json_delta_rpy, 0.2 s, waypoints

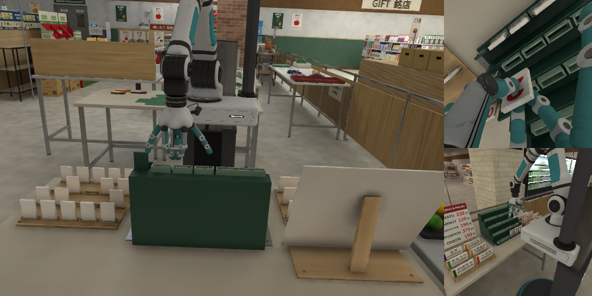R 475 -57 178, 0 -1 -100, 100 1 0, 6, tips 0 -11 146, 99 -32 140, 7 9 146, -6 9 146, -89 -29 145. Base. Camera 1388 75 531, -94 1 -34, -1 100 4

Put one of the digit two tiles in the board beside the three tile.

{"arm": {"position": {"x": 1.0, "y": 52.6, "z": -13.5}, "rotation": {"roll": 0.5, "pitch": 0.0, "yaw": 0.0}, "grip": 0.00, "thumb": {"thumb_x": 0.0, "thumb_y": 9.0, "thumb_z": -5.2}, "index": {"index_x": -4.4, "index_y": 1.7, "index_z": 2.9}, "middle": {"middle_x": -4.8, "middle_y": -6.2, "middle_z": -4.0}, "ring": {"ring_x": 5.4, "ring_y": -6.1, "ring_z": -4.2}, "little": {"little_x": -0.8, "little_y": -0.6, "little_z": -0.4}}}
